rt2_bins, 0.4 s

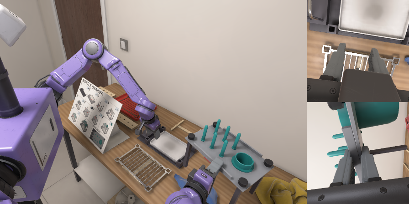R 718 -170 1172, 77 64 0, 0 0 -100, 16. L 554 172 1009, 24 20 -95, 63 -78 0, 44. Base. Camera 426 -555 1691, 13 82 -55, 99 -13 4

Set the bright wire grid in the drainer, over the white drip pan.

0 128 128 128 128 128 128 255 79 74 116 130 125 126 136 128 128 128
